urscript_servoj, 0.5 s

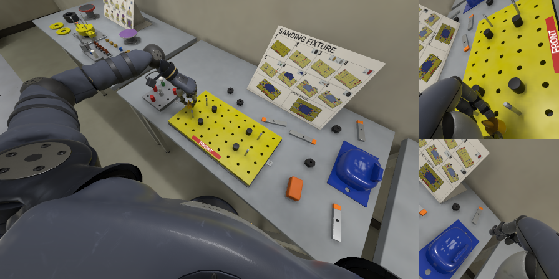R joints 82 111 -58 124 94 -73 21, 361 -469 318, 0 0 -100, 100 -8 0, 96, tips 15 -12 123, 21 106 124, 4 106 125, -13 107 122, -28 104 102. L joints 60 62 -67 93 107 -65 -59, 506 273 88, 0 0 -100, -17 98 0, 9, tips 15 -29 124, 16 -63 125, 7 -44 63, -10 -41 57, -22 -41 51. Torso joints 736. Base. Head 21 61. Camera 111 23 579, 45 17 -88, 36 -93 0
servoj([1.4249, 1.9437, -1.0149, 2.1653, 1.6346, -1.2756, 0.3617]) # right
rq_move(0) # right
set_thumb([0.015, -0.012, 0.123]) # right
set_index([0.021, 0.106, 0.124]) # right
set_middle([0.004, 0.106, 0.125]) # right
set_ring([-0.013, 0.107, 0.122]) # right
set_little([-0.028, 0.104, 0.102]) # right
servoj([1.0427, 1.0836, -1.1707, 1.6210, 1.8723, -1.1371, -1.0382]) # left
rq_move(231) # left
set_thumb([0.015, -0.029, 0.124]) # left
set_index([0.016, -0.063, 0.125]) # left
set_middle([0.007, -0.044, 0.063]) # left
set_ring([-0.010, -0.041, 0.057]) # left
set_little([-0.022, -0.041, 0.051]) # left
set_torso([0.736])
set_base([0.000, 0.000, 0.0000])
set_head([0.3639, 1.0679])

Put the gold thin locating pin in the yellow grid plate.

servoj([1.4254, 1.9444, -1.0142, 2.1679, 1.6346, -1.2757, 0.3638]) # right
servoj([1.0525, 0.9313, -1.2235, 1.6789, 1.7238, -1.0492, -0.8295]) # left
rq_move(255) # left
set_thumb([0.016, -0.043, 0.119]) # left
set_index([0.018, -0.047, 0.120]) # left
set_ring([-0.010, -0.043, 0.056]) # left
set_little([-0.021, -0.042, 0.051]) # left
set_base([0.000, 0.000, -0.0001])
